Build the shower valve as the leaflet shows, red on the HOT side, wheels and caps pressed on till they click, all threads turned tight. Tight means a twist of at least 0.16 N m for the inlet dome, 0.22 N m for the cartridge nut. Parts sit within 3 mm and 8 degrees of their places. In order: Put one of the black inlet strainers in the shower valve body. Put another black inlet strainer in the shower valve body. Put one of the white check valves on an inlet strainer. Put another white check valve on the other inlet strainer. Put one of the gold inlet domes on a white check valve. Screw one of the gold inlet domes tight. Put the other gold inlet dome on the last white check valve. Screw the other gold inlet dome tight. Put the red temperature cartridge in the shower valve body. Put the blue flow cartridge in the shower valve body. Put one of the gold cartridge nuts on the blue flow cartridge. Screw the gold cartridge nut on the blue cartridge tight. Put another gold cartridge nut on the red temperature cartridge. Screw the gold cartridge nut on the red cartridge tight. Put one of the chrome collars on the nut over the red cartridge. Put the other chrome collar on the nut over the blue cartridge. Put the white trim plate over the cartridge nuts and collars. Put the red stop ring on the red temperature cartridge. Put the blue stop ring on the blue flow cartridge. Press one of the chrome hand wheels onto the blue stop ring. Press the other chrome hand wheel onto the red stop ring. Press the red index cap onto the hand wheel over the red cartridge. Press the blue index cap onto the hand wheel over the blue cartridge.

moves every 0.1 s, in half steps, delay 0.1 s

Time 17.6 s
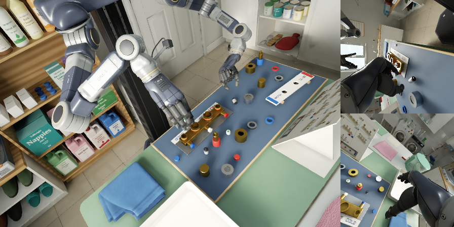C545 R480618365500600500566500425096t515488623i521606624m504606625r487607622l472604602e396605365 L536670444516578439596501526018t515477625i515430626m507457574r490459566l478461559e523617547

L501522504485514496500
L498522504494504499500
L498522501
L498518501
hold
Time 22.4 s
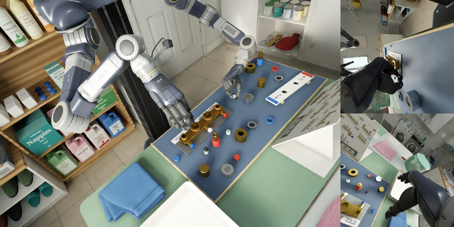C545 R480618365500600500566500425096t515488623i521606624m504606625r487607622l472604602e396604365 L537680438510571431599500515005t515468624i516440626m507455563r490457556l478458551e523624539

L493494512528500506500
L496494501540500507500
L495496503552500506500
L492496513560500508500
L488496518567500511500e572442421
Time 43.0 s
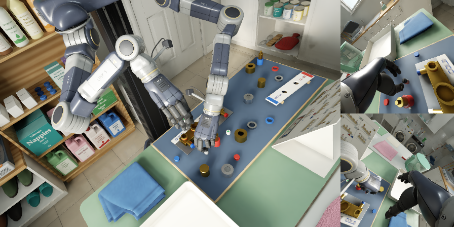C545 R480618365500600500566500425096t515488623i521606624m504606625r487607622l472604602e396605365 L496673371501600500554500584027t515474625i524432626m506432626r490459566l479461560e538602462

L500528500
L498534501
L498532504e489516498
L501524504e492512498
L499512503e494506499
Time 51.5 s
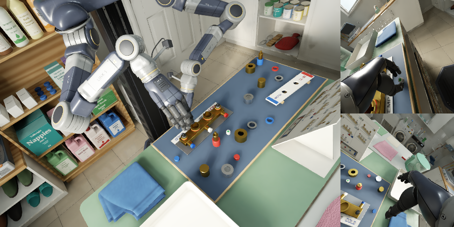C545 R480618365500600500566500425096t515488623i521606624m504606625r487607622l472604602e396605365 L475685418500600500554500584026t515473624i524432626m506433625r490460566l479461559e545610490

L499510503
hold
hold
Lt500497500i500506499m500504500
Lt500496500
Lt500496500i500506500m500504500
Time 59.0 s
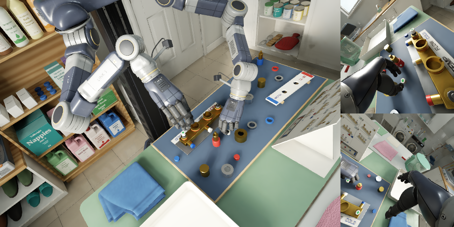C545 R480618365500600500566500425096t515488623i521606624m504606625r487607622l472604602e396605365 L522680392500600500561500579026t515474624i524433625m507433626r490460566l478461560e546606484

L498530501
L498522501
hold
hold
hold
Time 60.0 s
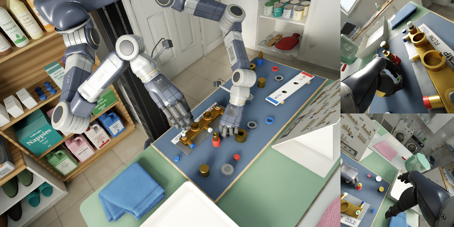C545 R480618365500600500566500425096t515488623i521606624m504606625r487607622l472604602e396605365 L522687391501600500560500580017t515470625i524436625m507438626r490460566l478461560e544610484

Lt500495500m500506500
L498498501500498500500t500497500i500505500m500501499
Lt500500499i500505500
Li500505500
L499492503t500495499i499501500m499503499
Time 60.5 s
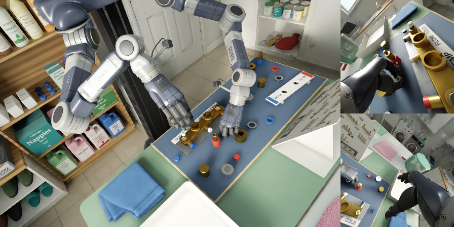C545 R480618365500600500566500425096t515488623i521606624m504606625r487607622l472604602e396605365 L522686391501600500560500580012t515468625i524442626m507440625r490460566l478461560e544610484

L499480506t501489498i499501499m499505499r500500498l501500498e509484499
L497468517t501486496i499503498m500506498r500500497
L493460533t501488497i499505498l501499497
L489454555m500507497r500500497
L486448572t501489497i499506498r500500497l501500497
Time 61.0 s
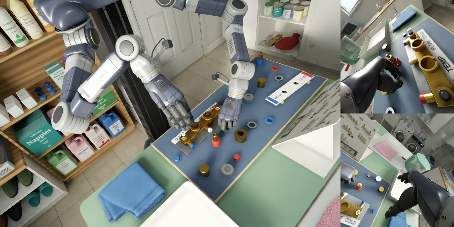C545 R480618365500600500566500425096t515488623i521606624m504606625r487607622l472604602e396605365 L521679396501600499560500580009t515465624i524442625m507440626r490460563l479461557e547606488

L484448580501502502500t501487496i499506498m499508497r500500497l500500498e520464570
L484450580t501485495i499507497m499508496r500500497l500500498
L485456575r500500497l500500498
L487464567i498506498m500508496l500499498
L490482550r500499498l500499498
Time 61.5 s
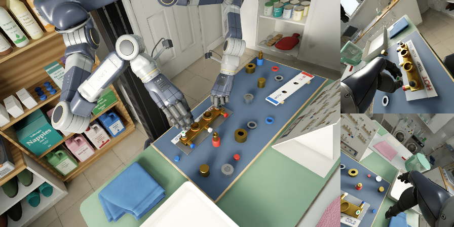C545 R480618365500600500566500425096t515488623i521606624m504606625r487607622l472604602e396604365 L517666417500600499560500580008t515465625i524443625m506441625r490460559l479460554e552597508

L492500532
L496504515
Lr500499499l500499499
hold
hold
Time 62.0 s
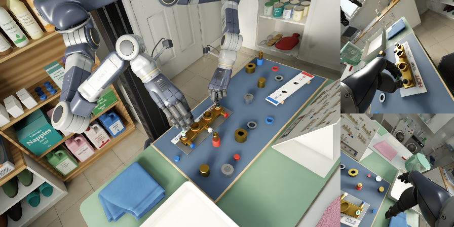C545 R480618365500600500566500425096t515488623i521606624m504606625r487607622l472604602e396604365 L516665423500600500560500580008t515465625i523442625m507441625r490459557l478459552e551596515

L498512504r499499499e501500494
L498526504500502500500
L499528503
L498524501
L498514501499500498500
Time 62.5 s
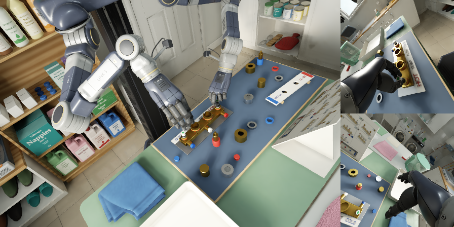C545 R480618365500600500566500425096t515488623i521606624m504606625r487607622l472604602e396605365 L516670423500600500561500579008t515465625i523442625m507441625r490458556l478458551e551598515

hold
hold
L498502501
L498506501
hold
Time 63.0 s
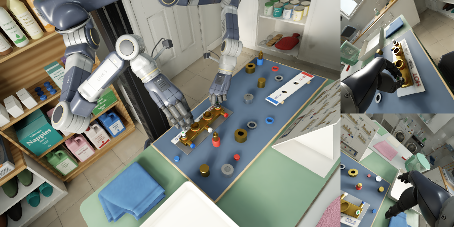C545 R480618365500600500566500425096t515488623i521606624m504606625r487607622l472604602e396605365 L516672423500600500561500579008t515465625i523442625m507441625r490458556l478458551e550599515

hold
Lt500486495r500499499
hold
Lt500489496i499505498m499507497
Lt500496499i500502499m500502499
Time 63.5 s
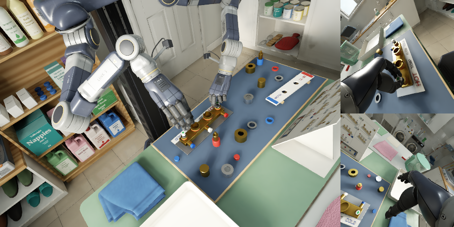C545 R480618365500600500566500425096t515488623i521606624m504606625r487607622l472604602e396605365 L516673423500600500561500579009t515465624i523442625m507441625r490457556l478458551e550600515

L498500501500498500500t500501500i500499500m500499500r500501500
Lt500502500i500497500m500498500
L498496501t500503500i500496500m500497500
L499480503t500504500i500495500m500496500
L503466505t500511500i500489500m500489500r500502503l501502502
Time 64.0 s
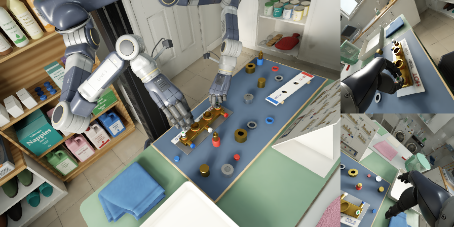C545 R480618365500600500566500425096t515488623i521606624m504606625r487607622l472604602e396605365 L516672423500600500560500580015t515469625i523439625m506438625r490458556l478458551e550599515

L519464514t500514500i500486500m500486500r500501506l501502505
L538468525t500511500r500501505l500501504e500480529
L564482539l500501503e494484542
L581494549r500500502l500500502
L589502554r500500502
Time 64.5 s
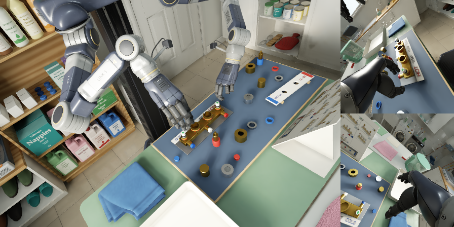C545 R480618365500600500566500425096t515488623i521606624m504606625r487607622l472604602e396605365 L527665429501600500560500580043t515483625i524424625m506424625r490460562l478461556e550595522

L590506556r500500502l501500502
L589508554r500500502e487504528
L589506554r500500502l500500502e492498520
L589506554502502499500r500500502e495500511
L589508554l500500501e498502504
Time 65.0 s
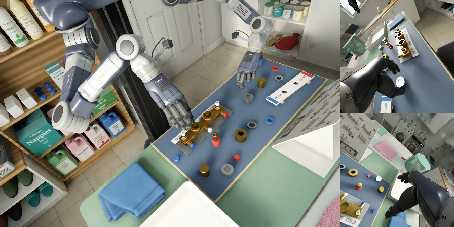C545 R480618365500600500566500425096t515488623i521606624m504606625r487607622l472604602e396605365 L552666444500600499560500580044t515483625i524424625m506423625r490460565l478461559e545597533

L586510553e501502497
L581512549e503502491
L558518536
L534522523
L515514512
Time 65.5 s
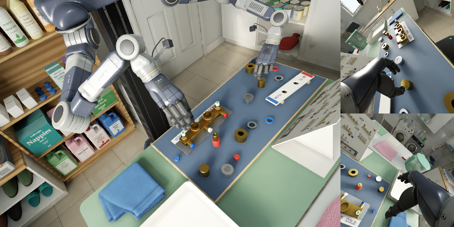C545 R480618365500600500566500425096t515488623i521606624m504606625r487607622l472604602e396605365 L573670456500600499561500579044t515483625i524424625m506423625r490460566l478461559e545598532

hold
hold
hold
L496510501
L496522498
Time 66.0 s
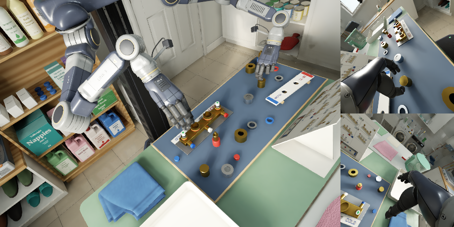C545 R480618365500600500566500425096t515488623i521606624m504606625r487607622l472604602e396605365 L574672457500600500561500579044t515483625i524424625m506423625r490460566l478461559e545599531

L496536498
L497542499
L497538502e500514486
L498526501
L497512499
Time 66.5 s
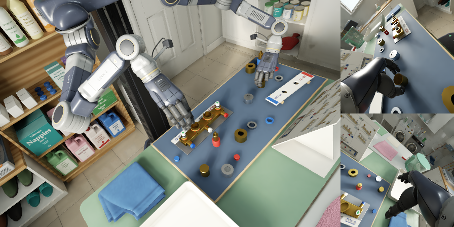C545 R480618365500600500566500425096t515488623i521606624m504606625r487607622l472604602e396605365 L574682457500600500561500579044t515483625i524424625m506423625r490460566l478461559e544604529

hold
hold
hold
Lt500494500i500504500m500505500
L498498501
L498498501500498500500i500504500m500505500
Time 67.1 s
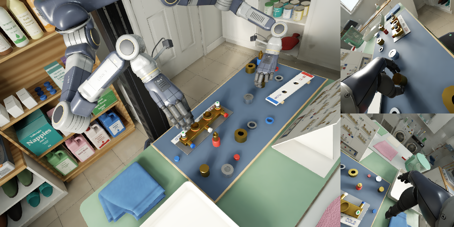C545 R480618365500600500566500425096t515488623i521606624m504606625r487607622l472604602e396605365 L574683457500600500561500579039t515480625i524426625m506426625r490460566l478461559e544604528

Lt500495500i500504500m500505500
Lt500501500i500504500m500505500
Lt500501500i500504501m500505500
Lt500498499i500499500m500501499
L498498501500498500500t501483496i499505498m500506497r500500499l501500499
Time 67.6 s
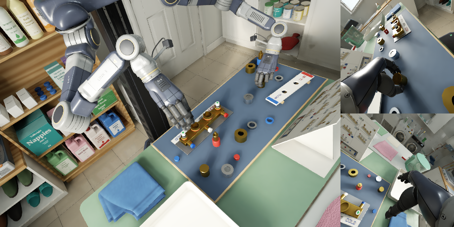C545 R480618365500600500566500425096t515488623i521606624m504606625r487607622l472604602e396605365 L574683457500600500560500580032t515479625i524431626m506432626r490460566l478461559e544604528

Lt503472491i499511496m499511495r500500497l501500497
Lt502478494i499510497m499510496
Lt502476493i499512497m499512495r500500497l501500497
L496496501500498500500t502475493m500513495r500500497l501500498
L494486499500496500500t502475492i498512497l500500498
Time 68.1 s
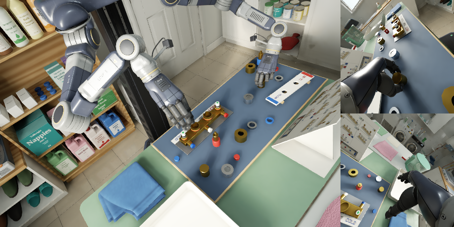C545 R480618365500600500566500425096t515488623i521606624m504606625r487607622l472604602e396605365 L574683457500600500559500580027t515474624i524431625m505432625r490460562l479461556e544604528

L491474497502490499500r500500497l500500498
L473468484501472497500l500500498
L451466473499456498500t502474491i498513496m500514495r500499497l500499498e481484551
L433466465500446500500t502470489i498515496m500516494l500499498e483476550
L428470461500442500500t503467487i498517495m500517493r500499498e497454535
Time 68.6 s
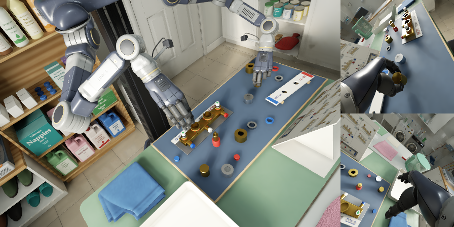C545 R480618365500600500566500425096t515488623i521606624m504606625r487607622l472604602e396605365 L567676453501600501537499593027t515474624i524431625m506432625r490459558l479460553e542602536

L431476462498444501500t503465486i498518495m500518493r500499498l500499499e511440517
L442480467498454501500l500499499e519442497
L450482471498460501500m499518492r499499499e513468491
L451482473498462501500e497512499
L448482472498462501500e482556502
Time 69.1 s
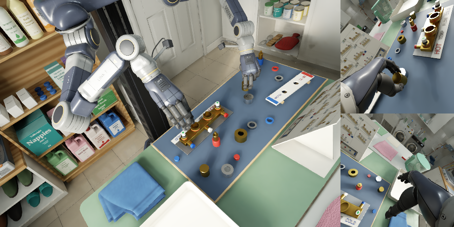C545 R480618365500600500566500425096t515488623i521606624m504606625r487607622l472604602e396605365 L551671443501600501493499600027t515474624i524432625m506432625r490458556l478459551e543589541

L447480471500456500500e472586494
L445478467500452500500
L438476462500446500500
L426474453502436499500
L418472449501428497500
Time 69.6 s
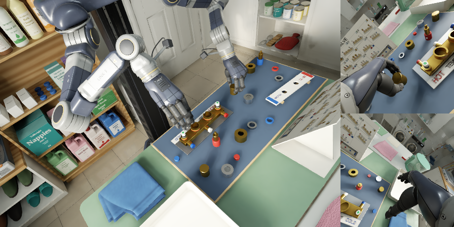C545 R480618365500600500566500425096t515488623i521606624m504606625r487607622l472604602e396605365 L535665434499600500450499587026t515474624i524432625m506432625r490458556l478459551e536611537

L419474451501430497500
L427484459502440499500e449580366
L445502474503456501500e444558405
L466512489503472501500e459534446
L486508497500486500500e484512477
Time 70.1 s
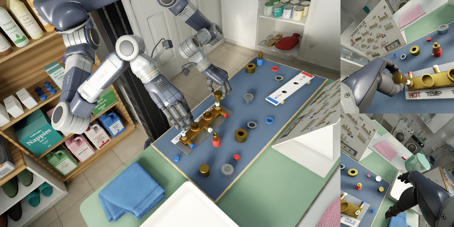C545 R480618365500600500566500425096t515488623i521606624m504606625r487607622l472604602e396604365 L517661423500600500413500549026t515474624i524432625m506432625r490458556l478459551e523636506

L497502502
hold
hold
hold
L498510501
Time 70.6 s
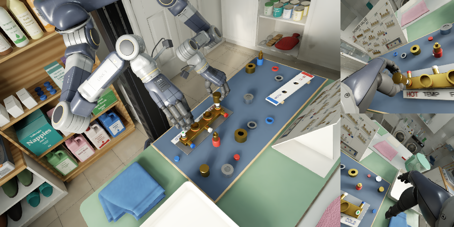C545 R480618365500600500566500425096t515488623i521606624m504606625r487607622l472604602e396605365 L516662423500600500411500546026t515474624i524432625m506432625r490458556l478459551e521637503

L497522502
L497532502
L499538503
L499532503
L499522503
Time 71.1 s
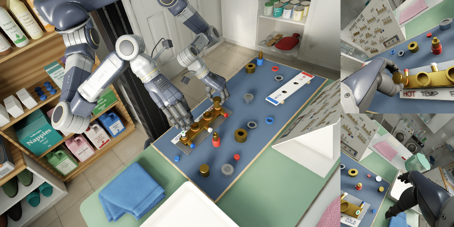C545 R480618365500600500566500425096t515488623i521606624m504606625r487607622l472604602e396605365 L516670423500600500411500546026t515474624i524432625m506432625r490458556l478459551e519638506

L498510501
hold
hold
L499498503
hold
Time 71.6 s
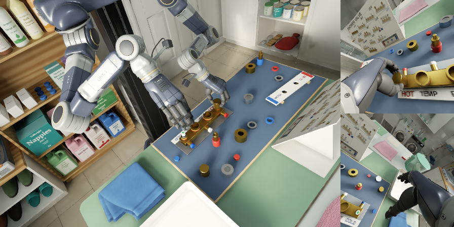C545 R480618365500600500566500425096t515488623i521606624m504606625r487607622l472604602e396605365 L516672423500600500411500546026t515474624i524432625m506432625r490458556l478459551e519639507

hold
L501500502
L501502502500508500500i497518494m500518493r500499500l500499500
L500502500500546500500e544468533
L500500500499586498500
